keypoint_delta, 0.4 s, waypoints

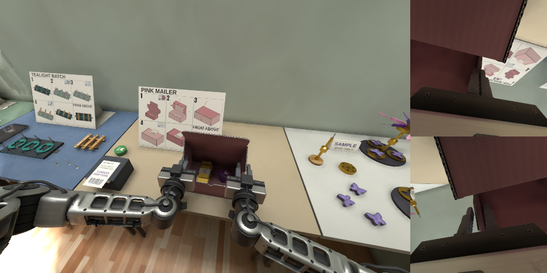R 135 429 322, 19 17 97, -98 -1 19, 24. L -73 428 358, 14 17 97, -99 2 14, 2. Base. Head 5 41. Camera 557, 0 66 75, 100 0 0

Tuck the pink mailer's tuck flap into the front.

R500489465497508500487510499 L500500500504501499495501501
